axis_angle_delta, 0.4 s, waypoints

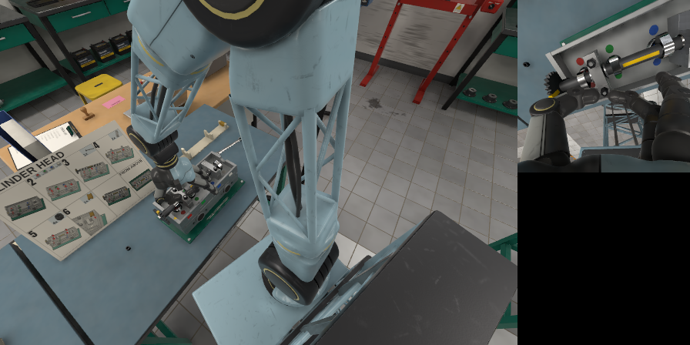R 453 120 151, 0 1 -100, -13 -99 -1, 12, tips 0 -19 158, 30 96 176, 0 17 160, -30 95 176. Base. Camera -1 158 780, 48 -37 -79, -61 -79 0

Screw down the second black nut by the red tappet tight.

position: 0.0 -0.1 0.0; rotation: 0.00 -0.01 1.00 39.6; gripper: 1.2; thumb: 0.0 0.0 0.0; index: 0.0 2.7 -1.7; middle: 0.0 0.0 0.0; ring: 0.0 2.6 -1.7
base: 0.0 0.0 0.0
